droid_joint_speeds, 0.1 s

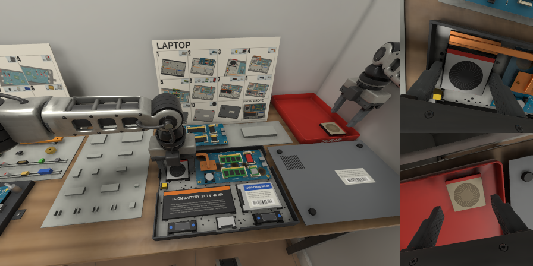R joints 76 51 -60 32 70 -92 68, 509 -563 74, 0 0 -100, -100 -1 0, 70. L joints 81 22 -96 105 -100 84 -97, 382 34 30, 0 0 -100, 0 -100 0, 70. Torso joints 366. Base. Head -6 46. Camera 120 -8 441, 69 -7 -72, -10 -100 0

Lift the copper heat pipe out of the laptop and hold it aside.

[0.00, 0.00, 0.00, 0.00, 0.00, 0.00, 0.00, 0.36, 0.00, 0.00, 0.00, 0.00, 0.00, 0.00, 0.00, 0.29, 0.000, 0.000, 0.000, 0.00, 0.00, 0.00]
